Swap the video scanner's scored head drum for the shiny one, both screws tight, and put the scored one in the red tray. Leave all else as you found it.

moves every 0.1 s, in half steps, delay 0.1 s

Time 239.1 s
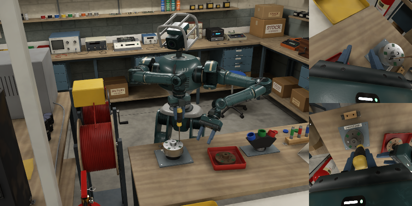C525 R529683591500600500593500537029e470637638 L558706569456570444422500562052e650655629

R499498498500382500500
R499500498500382500500
R499500498500380500500
R499500498500380500500
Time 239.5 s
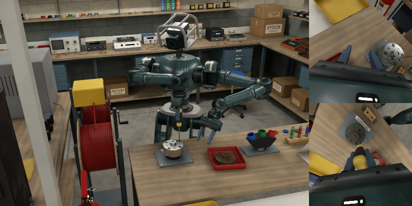C525 R529683591500600500532500595029e470639637 L558706569456570444422500562052e650655629

R500500500500382500500
R500500500500382500500
R502500499500382500500
R501500497500384500500
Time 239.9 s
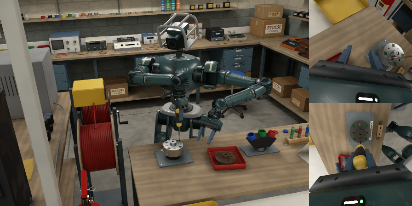C525 R529683591500600500439500579029e471640637 L558706569456570444422500562052e650655629

R501500497499394498500
R500504500499412498500
R500510500500444500500
R500516500500482500500
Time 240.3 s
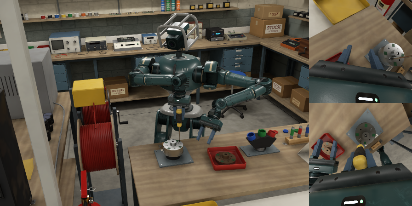C525 R529683591500600500403500526029e471641637 L558706569456570444422500562052e650655629

R500512500500540500500
R499508503503590501500
R499508503503616501500
R499508503503622501500
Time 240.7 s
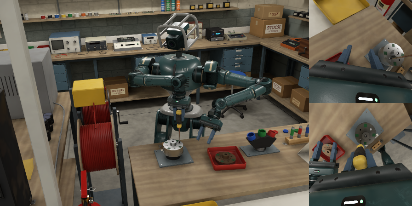C525 R529684590500600499411501545029e471642637 L558706569456570444422500562052e650655629

R499508503502622499500
R499508503502622499500
R501508502502622499500
R501508502503622501500
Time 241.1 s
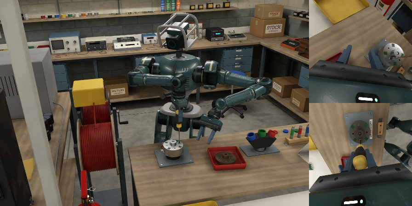C525 R529684591500600499478501597029e470641637 L558706569456570444422500562052e650655629

R501508504503622501500
R501508504502622499500
R501508502502622499500
R503508501502624499500
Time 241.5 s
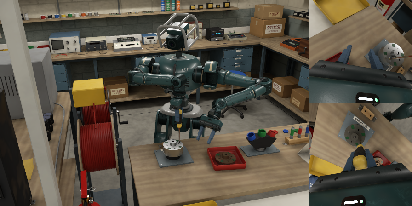C525 R529685591500600499561500579029e470639637 L558706569456570444422500562052e650655629

R503508501503624501500
R503508501503622501500
R503508501502622499500
R503508501500622500500
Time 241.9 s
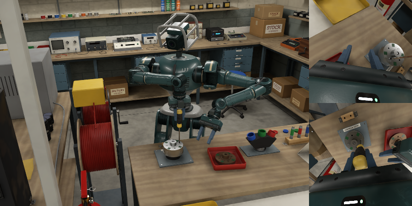C525 R529685591500600500600500503029e470638638 L558706569456570444422500562052e650655629

R502508499502622499500
R501506497502622499500
R501506497502622499500
R502506499501622502500
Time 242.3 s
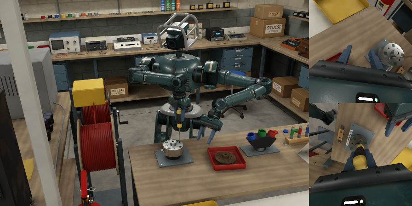C525 R529685591500600500566500425029e471636638 L558706569456570444422500562052e650655629

R502506499501622502500e501500502
R501506497500614500500
R499506498502574499500
R500506500502530499500
